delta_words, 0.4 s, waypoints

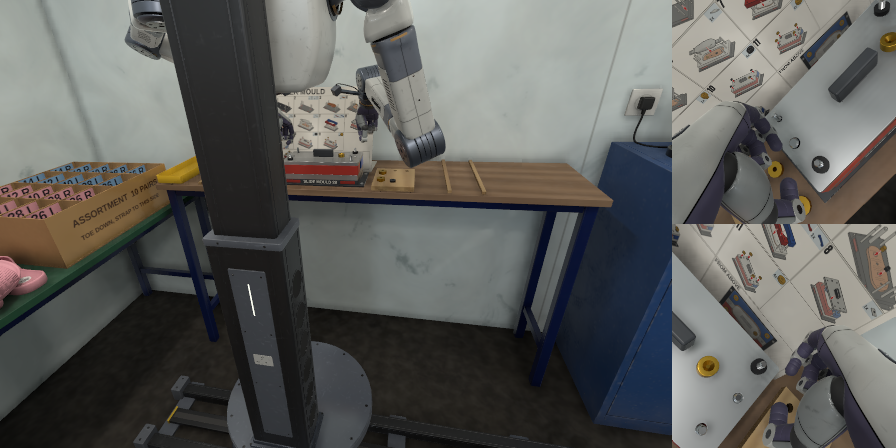R 78 290 1170, 1 99 -13, -5 13 99, 18, tips 17 24 107, 17 70 108, 6 44 74, -10 40 65, -22 39 59. L -191 291 1169, 0 98 -20, -46 -18 -87, 18, tips 17 -24 106, 17 -70 107, 6 -44 74, -10 -40 65, -21 -39 59. Base. Camera 1234, -2 45 89, 100 5 0

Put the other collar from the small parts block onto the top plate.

R right 71 down 4 near 75 cw 5 open 1t500500500i500500500m500500500r500500501l500500501 L left 64 down 14 away 61 tipaway 2 ccw 5 tipleft 2 open 1t500500500i500500500m500500500r500500501l500500500 B500500500
